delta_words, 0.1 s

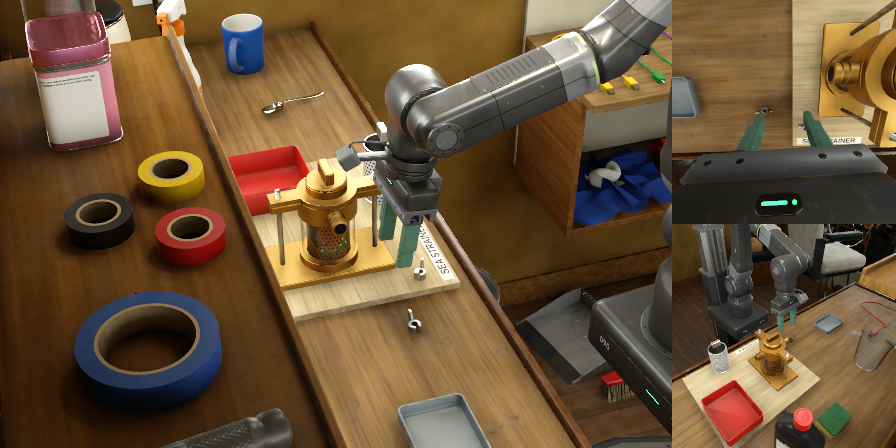R 56 939 1223, -14 99 -4, -34 0 94, 55. Base. Camera 1959, -2 59 80, 100 3 0

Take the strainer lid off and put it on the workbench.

R left 21 up 42 away 33 tipnear 2 cw 2 tipleft 6 open 7 B500500500
